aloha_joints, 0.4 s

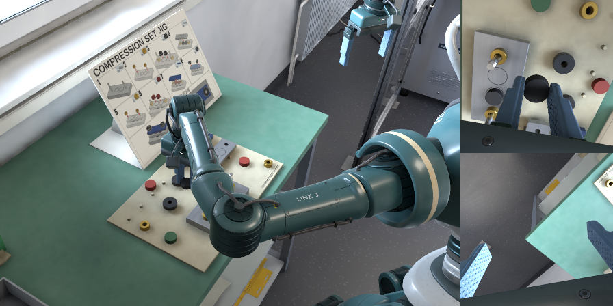R joints 125 9 -95 79 -56 97 -109, 416 17 326, 0 0 -100, 0 100 0, 110. L joints 57 90 -54 100 90 -94 -46, 369 508 120, -1 1 -100, 83 56 0, 27. Torso joints 395. Base. Camera -366 798 933, 65 -35 -67, -43 -90 5
[0.998, 1.564, -0.938, 1.743, 1.567, -1.638, -0.799, 0.24, 2.185, 0.158, -1.661, 1.386, -0.975, 1.693, -1.903, 1.00, 0.395, 0.000, 0.000, 0.000]

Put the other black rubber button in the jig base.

[0.941, 1.622, -0.976, 1.981, 1.585, -1.536, -0.607, 0.15, 2.186, 0.157, -1.661, 1.386, -0.975, 1.692, -1.903, 1.00, 0.395, 0.000, 0.000, 0.000]
